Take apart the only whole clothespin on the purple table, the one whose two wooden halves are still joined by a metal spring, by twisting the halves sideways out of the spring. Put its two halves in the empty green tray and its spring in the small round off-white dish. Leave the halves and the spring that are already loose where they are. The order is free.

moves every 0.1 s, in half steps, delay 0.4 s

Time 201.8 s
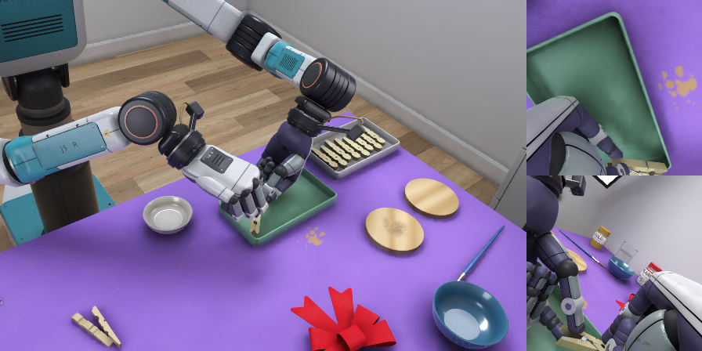C542 R510641381536593494584465458000t521544580i518549619m506536587r491532578l480532571e394632390 L514643392445528422500406466000t515457622i516440622m507467570r492472564l483469556e506622494

R492498501 L494498499
R494500501 L496504500
R498502502 L498510502
R500506502 L500512502
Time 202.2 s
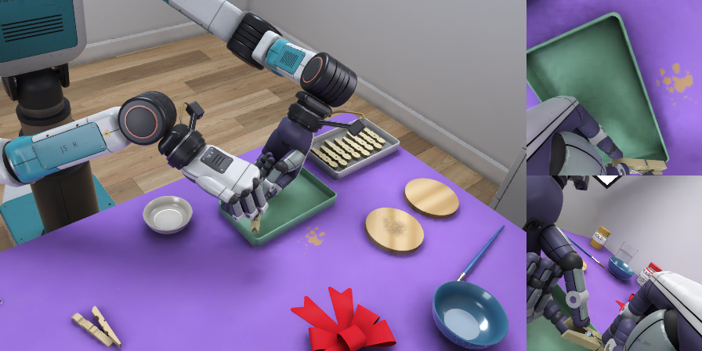C542 R510641381536593494584465458000t521544580i518549619m506536587r491532578l480532571e394632390 L514641392444528422500406466000t515457622i516440622m507467570r492472564l483469556e507621494

R498508500 L500510500
Lt506470482
hold
R500498502
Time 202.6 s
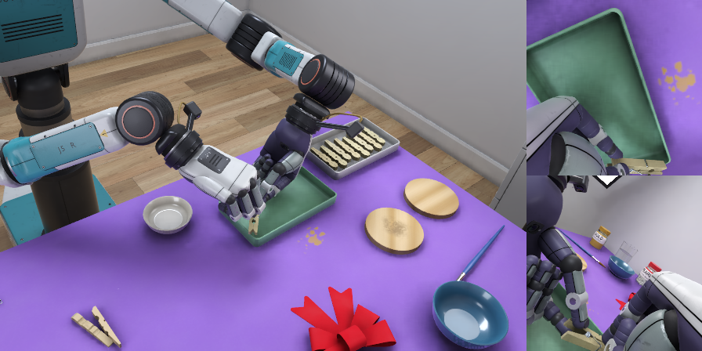C542 R509641382536593494584465458000t521544580i518549619m506536587r491532578l480532571e393633390 L513642392444528422500406466000t515457622i516440622m507467570r492472564l483469556e506622494

hold
hold
R500504500
R500508500
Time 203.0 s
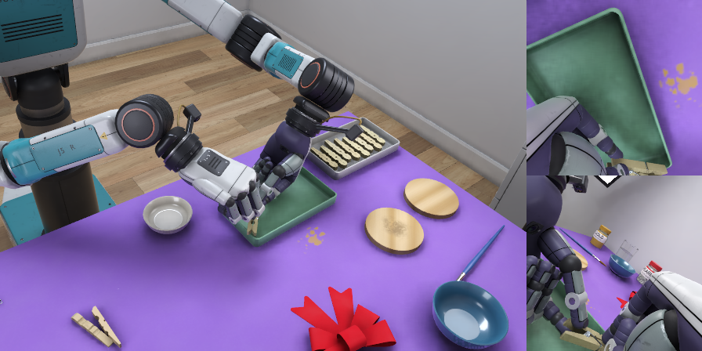C542 R509642382536593494584465458000t521544580i518549619m506536587r491532578l480532571e393634390 L513643392444528422500406466000t514458622i516440622m507467570r492472564l483469556e506622494

R500510502 L500496502
R500510502
R500512502i499500500 L498496500
R500516500
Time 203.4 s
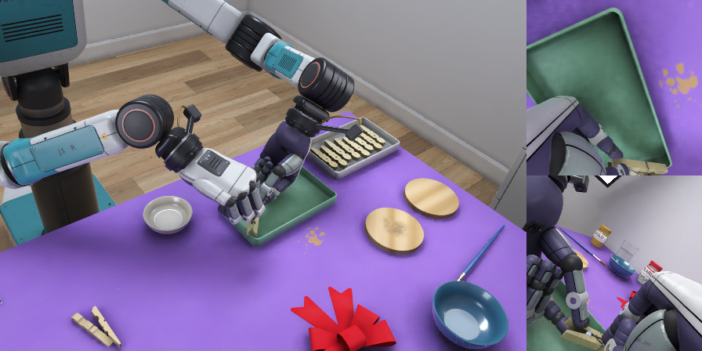C542 R509643382536593494584465458000t521544580i518549619m506536587r491532578l480532571e393634390 L513643392444528422500406466000t514458622i516440622m507467570r492472564l483469556e506622494

R500518500i499501500 L500496500
R500522500
hold
L500494498
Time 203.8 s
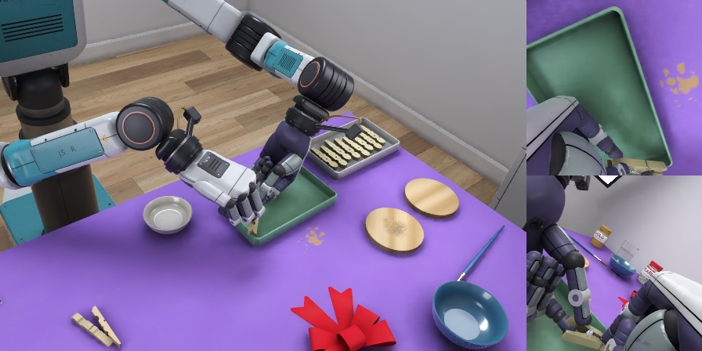C542 R509643382537593494583464458000t521544580i518549619m506536587r491532578l480532571e393634391 L513643392445528422500406466000t515457622i516440622m507467570r492472564l483469556e506622494

hold
Ri500498499 L500496500
Ri500497499
Ri500497499 Lt503471483
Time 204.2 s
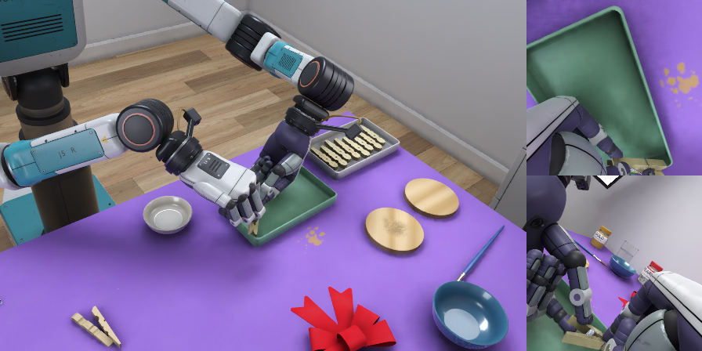C542 R509644382538592494583463458000t521544580i517551620m506536587r491532578l480532571e392635391 L513643392444528422500406466000t516457622i516440622m507467570r492472564l483469556e506622494

Ri500496499
R496518500i500497499
R496520500i500496499
R494522499i501495498 L500496500
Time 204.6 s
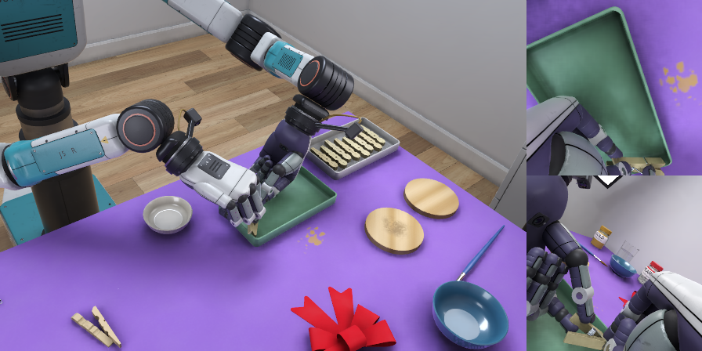C542 R509644382537592494583463458000t521544580i517552620m506536587r491532578l480532571e392635391 L513643392444528422500406466000t517457622i516440622m507467570r492472564l483469556e506622494

R494524499i501494498
R494526499i501494498 L502494500
R492528499i501494498
R492530499
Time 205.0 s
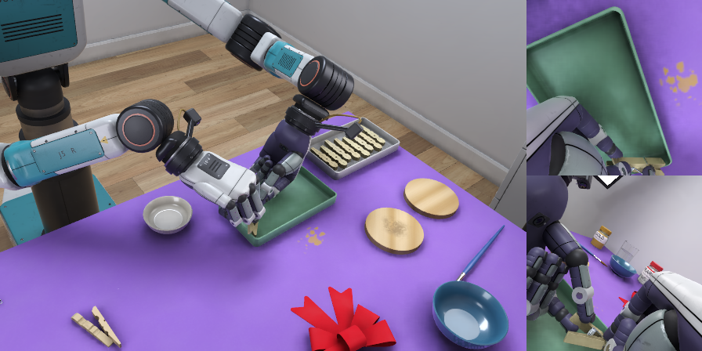C542 R509644382538592494583463458000t521544580i517553620m506536587r491532578l480532571e392635391 L513643392444528422500406466000t517457622i516440622m507467570r492472564l483469556e506622494

L500496500t502471484
Ri501492497
Ri501491497 L502496500
Ri502490497
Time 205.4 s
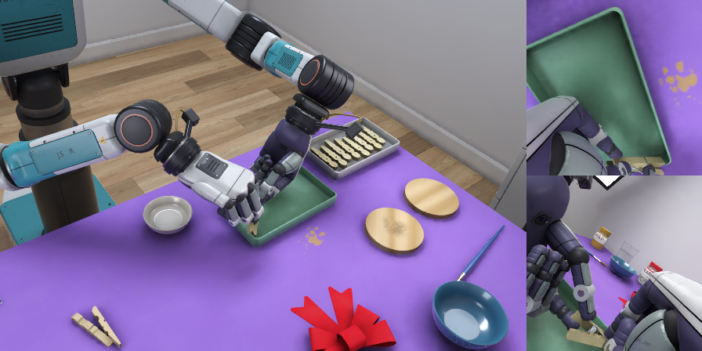C542 R509644382538592494583463458000t521544580i517555621m506536587r491532578l480532571e392635391 L513642392444528422500406466000t517457622i516440622m507467570r492472564l483469556e506622494

R494530499i502488496
R494532499
R494536501 L502496500
R494538501i502487496 L502494500
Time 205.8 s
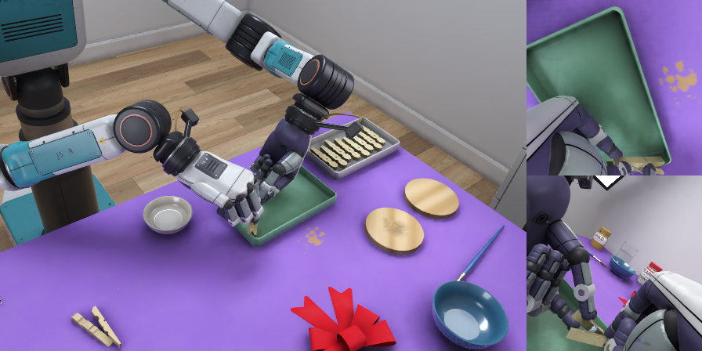C542 R509644382539592494583462458000t521544580i517556621m506536587r491532578l480532571e391636391 L513642392444528422500406466000t517457622i516440622m507467570r492472564l483469556e506622494

R494540499i502486495
R494544499 Lt501472484i507537482
R492546501i503485494 L502494500
Ri503484494
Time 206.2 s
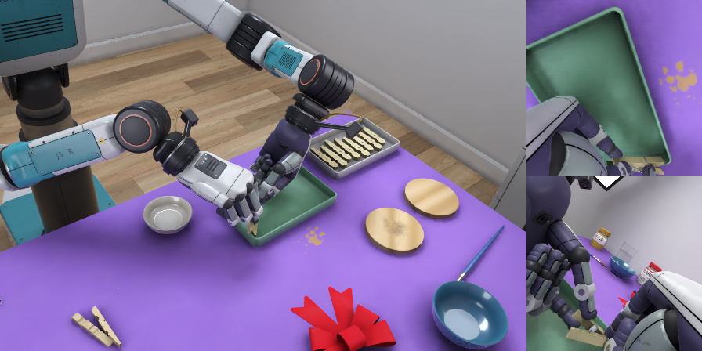C542 R508644382539592493583462458000t521544580i517556621m506536587r491532578l480532571e391636391 L513642392444528422500406466000t517457622i516439622m507467570r492472564l483469556e506622494

Ri503482494
R496546502i503481493
Ri503480493
Ri504480492 Lt501473485
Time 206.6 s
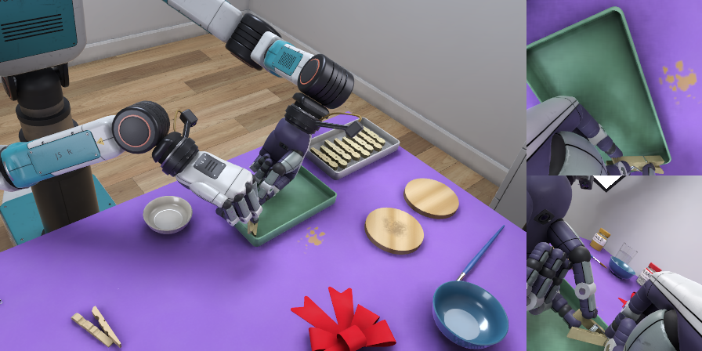C542 R508644382540592493582461458000t521544580i517557621m506536587r491532578l480532571e391636391 L513642392444528422500406466000t517456622i516439622m507467570r492472564l483469556e506622494

R492550501i504480492
R492552501i504479492
R492556501
R492558501
R490560503i504479491 Lt501475486
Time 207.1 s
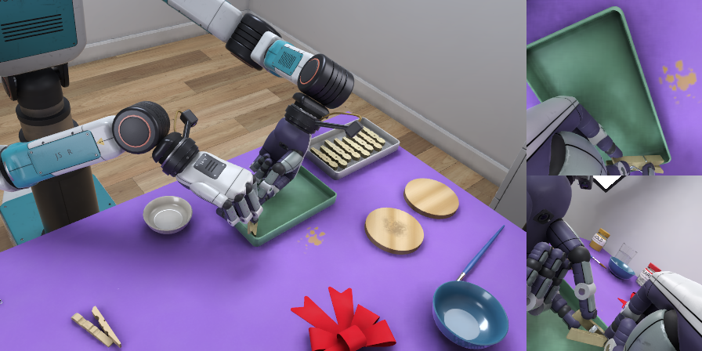C542 R508644382540591493582461458000t521544580i517555621m506536587r491532578l480532571e391636392 L513642392444528422500406466000t517456622i516439622m507467570r492472564l483469556e506622494

R490564501i504479491 L502492498
hold
hold
R490562501 L504494496
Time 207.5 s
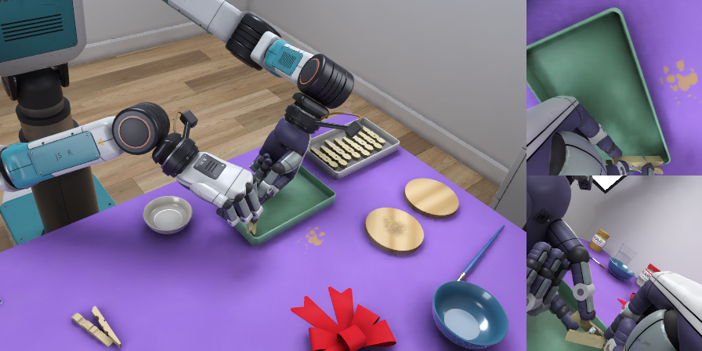C542 R509644382541591493582460459000t521544580i517553620m506536587r491532578l480532571e391637392 L513642392444528422500406466000t516455621i516438622m507467571r492472564l483469556e506622494

R492552501
R494538499e498498498 L504494496
R494526499
R496516500 L502498498
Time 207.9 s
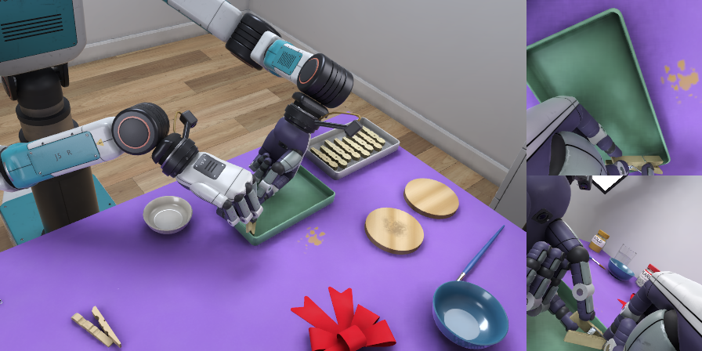C542 R509644382541591493582460459000t521544580i517552620m506536587r491532578l480532571e391637392 L513642393444529422500406466000t516455621i516437622m507467571r492472564l483469556e506622494

R498504502i503485492
R500492502i503486492 L500502498
R500474502i503487493 Lt502473485i507538481
R497460506498498500500i502491495 L496504500500500502500t505470484
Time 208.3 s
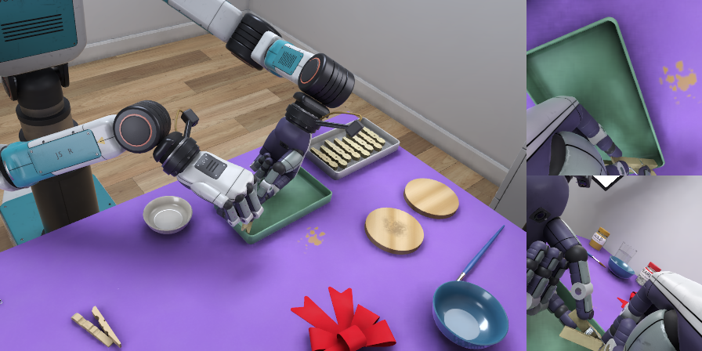C542 R509644382539592493582462458000t521544580i518546618m506536587r491532578l480532571e391635391 L513642392444528422500406466000t516456621i516438622m507467571r492472564l483469556e506622494

R488458519493490493500i500499500 L497496506501498506500t510468482i506533483
R479464534487482487500i499504502 L499486510501494510500t507502502i498489504m501501501r499499499l500500503
R474474542484478482500i499504502 L499484514502488518500t506493499i499493504m501500505r499499503l500500506
R479486534487482485500i499503501 L497492514502486520500t507489496i500499500
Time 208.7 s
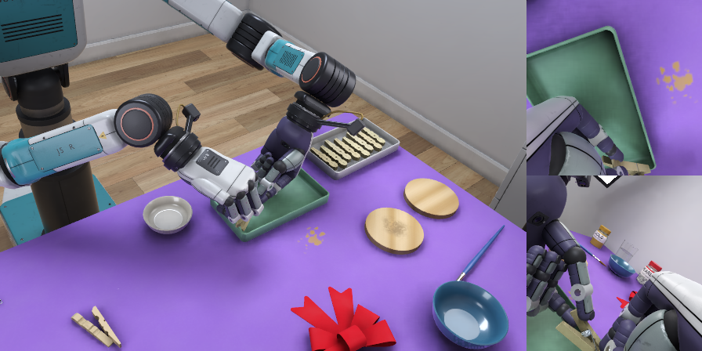C542 R508641382536593494584465458000t521543580i520538614m506536587r491532578l480532571e393633390 L514641392445528422500406467000t510460622i517443621m507467571r492472564l483469556e507622494

R490496517495490493500i500503501 Lt507496500i499494503m501500505r500499502
R498500504i500503501 Lt506503502i498487505m501500508r500499503l501499504
Ri499504501 Lt506502502i498488505m501500509r500499504l500499505
L500498500t506502503r500500502
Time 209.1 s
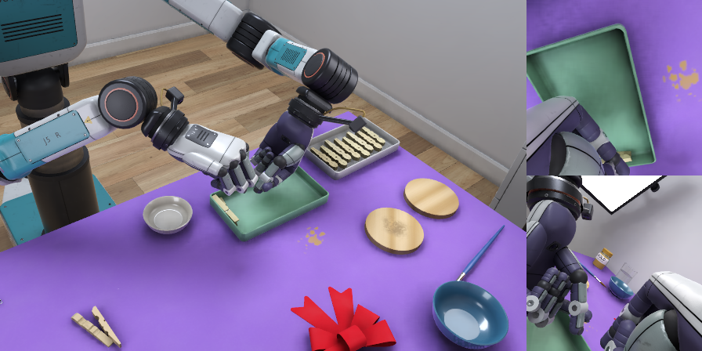C542 R505633388545589491584454471000t521543580i519544617m506536587r491532578l480532571e388634388 L513638394446524419510406466000t509449618i520462614m506466571r492471566l483469558e507622495

Ri500501500 Lt505502503i498488505m501500508l500500502
Lt505505504i499485506m501499509r499500500l501500502
R500498502 Lt504505503m501499511r500500502l500500503
Ri500500501 Lm501498512r500499503l500499504
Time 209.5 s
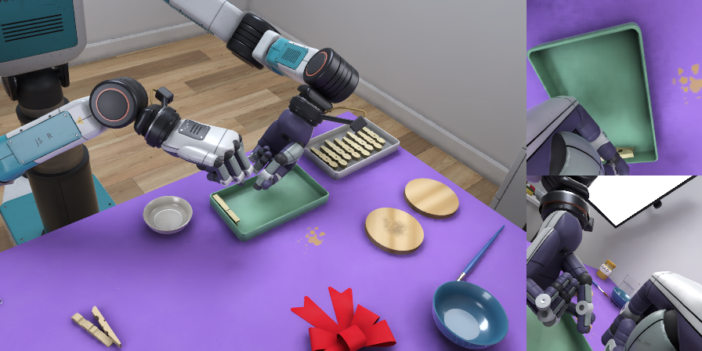C542 R504633390548587490584451476000t521544580i518548619m506536587r491532578l480532571e385635388 L513638394448522417515407466000t509450618i520461615m506466572r492470571l483469563e506623497

Lt504504502i500487504m500498512r500499503l500499504
Lm500498513r500499502l500499503
Lt503504502r500500502
Lt503500501i501491504m501499511r500501500
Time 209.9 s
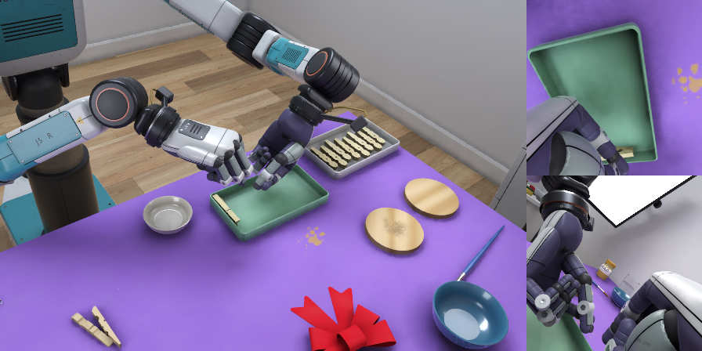C542 R504632390548587490584451476000t521544580i518549619m506536587r491532578l480532571e385635388 L513638394448522417515407466000t509452620i520458616m506465573r492470574l482469566e506622496

Lm501500508r500501497l501500498
Lt502500501i502492504m501500506r500501496l501501497
Lt501506502i499474506m501498512r500499501l500500502
Li500478506
Li499479505l500499503
Lt498500500i498490501
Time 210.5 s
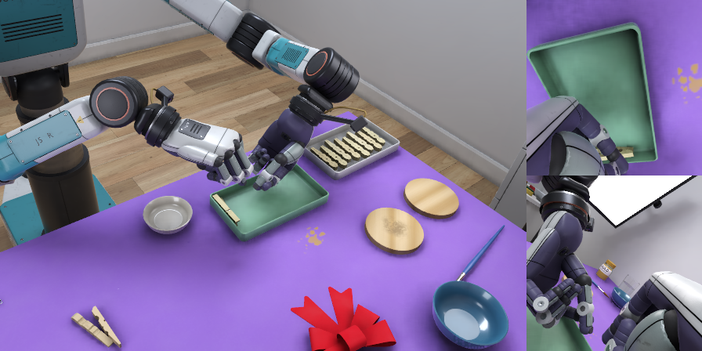C542 R504632390548587490584451476000t521544580i518550619m506536587r491532578l480532571e386635388 L513638394448522417515407466000t509451620i520457616m505465574r492469577l482468569e506622496

Li498494501
Li498496501
Li498497500
Li499499500m500500505
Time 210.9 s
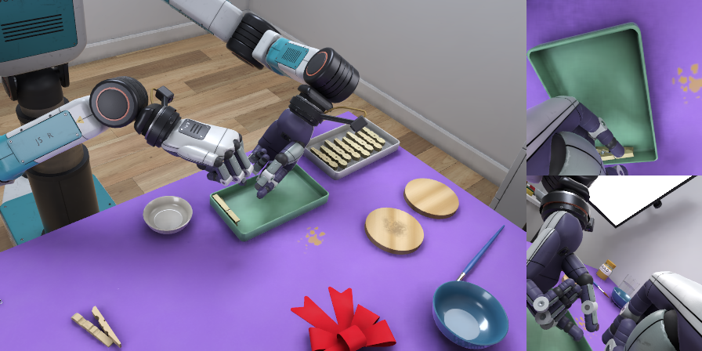C542 R504632390548587490584451476000t521544580i518550619m506536587r491532578l480532571e386635388 L513638394448522417515407466000t512459623i520435622m506464580r492468578l482468570e506623496

Li499501500
Li499500500
Li499500500
Li499501500
hold
Li499501500
hold
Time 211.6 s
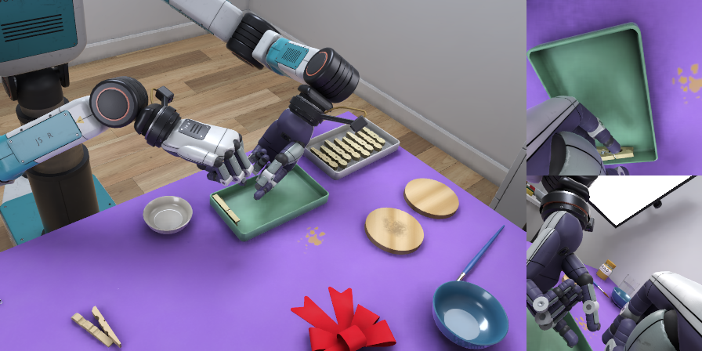C542 R504632390548587490584451476000t521544580i518550619m506536587r491532578l480532571e386635388 L513638394448522417515407466000t513460623i516428623m506463584r492468578l482468570e506623496

Li499501500
hold
Li500502500
Li500502500
Li500502500
Li500502500
Li500502500
Li500502499
Li500503499
hold
Li500498500
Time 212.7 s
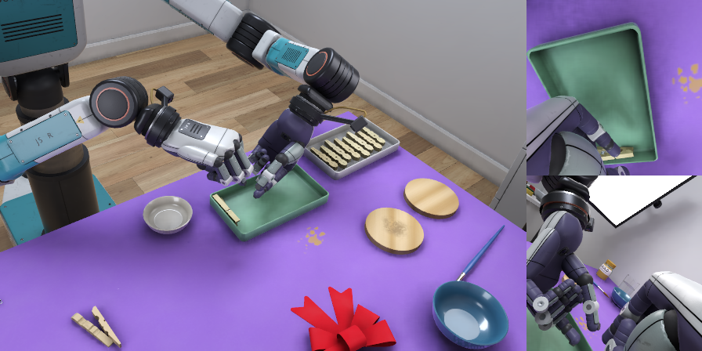C542 R504632390548587490584451476000t521544580i518550619m506536587r491532578l480532571e386635388 L513638394448522417515407466000t513460623i515432623m506463586r492468578l482468570e506623496

Li500496501
hold
hold
Li500501500
Li500502499
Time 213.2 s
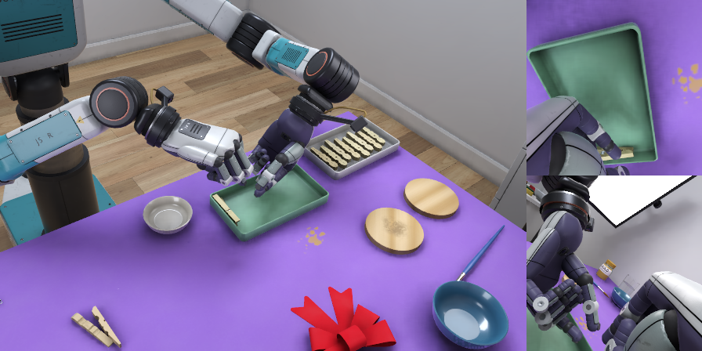C542 R504632390548587490584451476000t521544580i518550619m506536587r491532578l480532571e386635388 L513638394448522417515407466000t513460623i516436622m506463586r492468578l482468570e506623496

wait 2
Li499497500
Li499496501
Li499496501
Lt497496498i500495500
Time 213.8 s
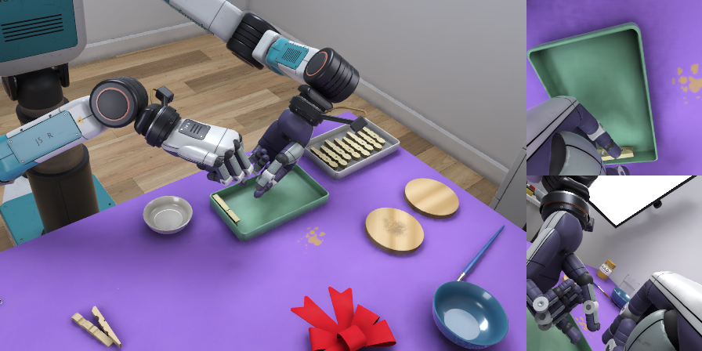C542 R504632390548587490584451476000t521544580i518550619m506536587r491532578l480532571e386635388 L513638394448522417515407466000t513459623i516434622m506463586r492468578l482468570e506623496

Lt497493498i500501500m501502497r500501497l501500498
Lt497493498m501502496r500501496l501501497
Lt497494498i500502500m501502496r500501496l501501496
Lm501502496r500501496l501501497
Lr500501496l501500497
Lm501502496r500501496
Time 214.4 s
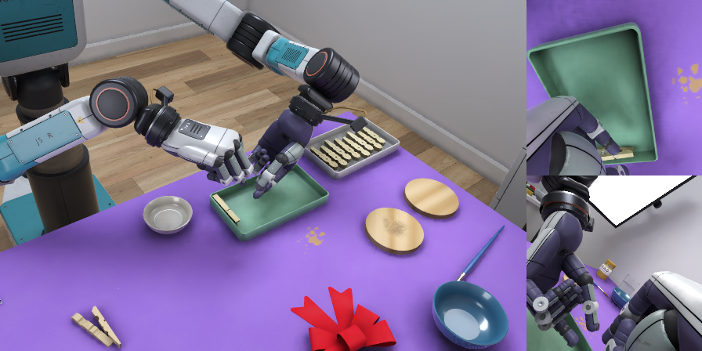C542 R504632390548587490584451476000t521544580i518550619m506536587r491532578l480532571e386635388 L513638394448522417515407466000t514458623i515430623m506463586r492468578l482468570e506623496

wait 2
Lr500500498
Ll501500500
hold
Lm500502497
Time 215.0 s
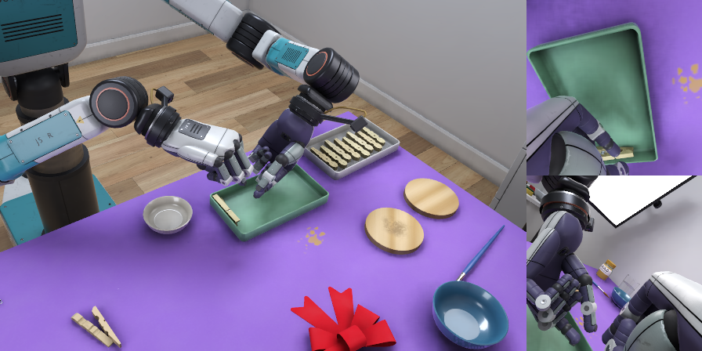C542 R504632390548587490584451476000t521544580i518550619m506536587r491532578l480532571e386635388 L513638394448522417515407466000t515455622i515432623m506463582r492470571l483469563e506623496

hold
hold
Lm501502498
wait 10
R501506492505504509500 L509478509498502498500t496498499
R503516484510508517500 L519458516496506496500t496505500m501502500r499500501l500500502
R506520478514512523500 L519462516489514491500t495514501m501501501r499500504l500499506
R506524474516514528500 L511478509483524486500t495518500m500500501r499499507
R506526474517514530500 L506488505481528484500m500499502r500499504l500499505
R504528474515512530500 L504490502481528484500t500508499r500499502
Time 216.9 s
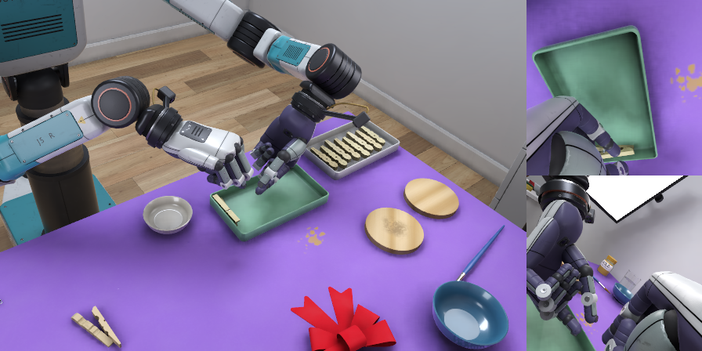C542 R504634389544590492585456473000t521544580i518550619m506536587r491532578l480532571e386635387 L515635395447521418514407467000t515455622i515432623m506463582r492470571l483469563e507622497

R504536482512510521500 L504492500479528484500t502503500l500499502
R503544488507506513500 L506492501479526484500m500500501
R501540494503504506500 L504492502481526484500t502500500
R498526498 L504490502481528484500
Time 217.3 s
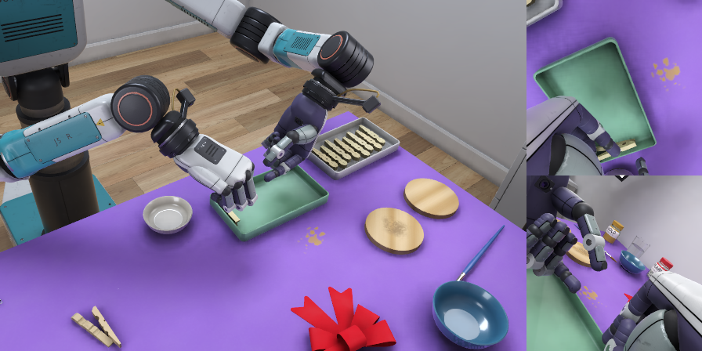C542 R505640384524597500589478460000t521544580i518550619m506536587r491532578l480532571e394630387 L517630398435518426499403477010t510472622i515432623m506464583r491469577l482468569e508619497

R498512502 L504492502481528484500t502499500m500500501
L504492500479528484500
R498498504 L502492500480528482500
R497498506 L502492502482526482500m500500501
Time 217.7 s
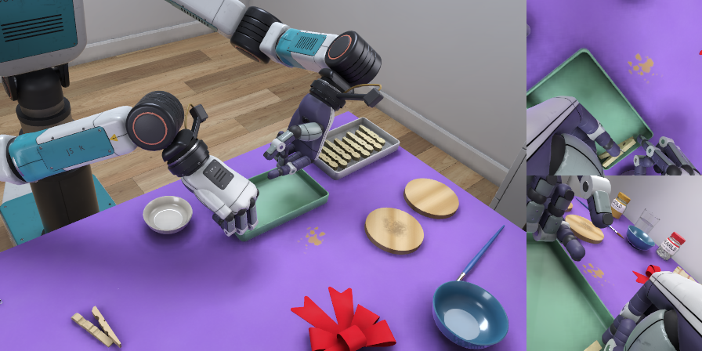C542 R505649382515599504589489455000t521544580i518550619m506536587r491532578l480532571e397629389 L517629398423516438484401494011t512474622i515432623m506463584r491469578l482468570e508618495

R501498508 L504492502481526484500
R507498509 L504492502479528484500t501500499m500500501
R511498507 L504492500479528484500m500500501
R511498509 L502494500481526484500t501500500
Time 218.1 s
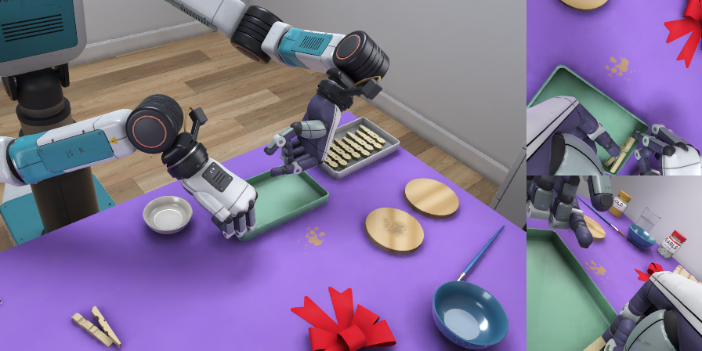C542 R504650382515599504589488455000t521544580i518550619m506536587r491532578l480532571e396630389 L518627399414519453472405513011t514473622i515432623m506463585r491469578l482468570e509617492

R511498509 L502494500481528484500
R511500509 L502494502480528482500
R511498511 L502494502480526482500
R511498513 L502494502481526484500
